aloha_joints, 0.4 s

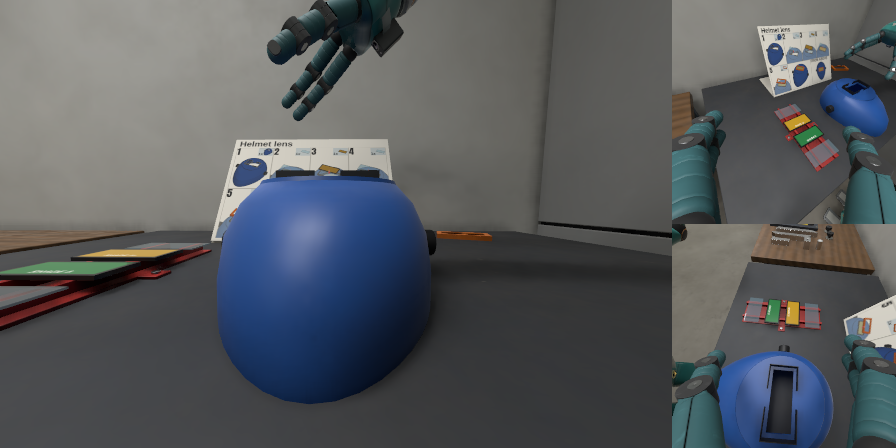R joints 129 75 -71 113 -54 54 -112, 461 -11 224, 11 72 -68, 99 -7 10, 126, tips 0 -75 146, 12 74 147, -12 74 147. L joints 17 77 65 109 -63 86 -105, 417 403 265, 65 -62 -45, -68 -73 2, 126, tips 0 75 145, 12 -74 147, -12 -74 147. Torso joints 380. Base. Head -10 5. Camera 185 -15 88, 98 -17 -9, -17 -99 0
[0.290, 1.340, 1.135, 1.899, -1.091, 1.495, -1.832, 1.00, 0.000, 0.075, 0.145, 0.012, -0.074, 0.147, -0.012, -0.074, 0.147, 2.251, 1.315, -1.241, 1.966, -0.945, 0.947, -1.953, 1.00, 0.000, -0.075, 0.146, 0.012, 0.074, 0.147, -0.012, 0.074, 0.147, 0.380, 0.000, 0.000, 0.000, -0.169, 0.091]

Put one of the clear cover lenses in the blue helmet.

[0.290, 1.340, 1.134, 1.900, -1.092, 1.495, -1.832, 1.00, 0.000, 0.075, 0.145, 0.012, -0.074, 0.147, -0.012, -0.074, 0.147, 2.288, 1.326, -1.322, 1.957, -0.949, 0.917, -1.999, 1.00, 0.000, -0.075, 0.146, 0.012, 0.074, 0.147, -0.012, 0.074, 0.147, 0.380, 0.000, 0.000, 0.000, -0.167, 0.091]
